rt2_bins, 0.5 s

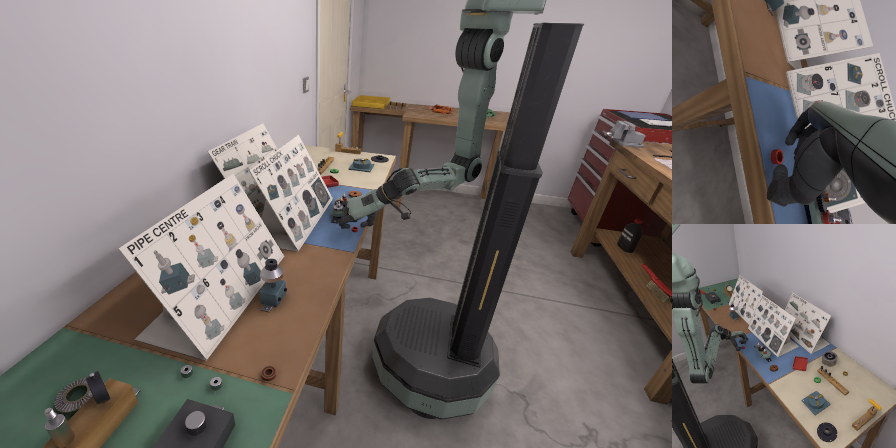R 384 231 15, 32 -37 -87, 80 60 4, 23, tips 22 27 129, 22 85 130, 7 52 90, -13 48 80. Base. Camera 95 1312 654, 28 -83 -49, -94 -33 3

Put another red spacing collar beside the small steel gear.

0 128 128 120 128 128 128 212 128 128 128 128 128 129 128 128 128 128 128 128 128 128 128
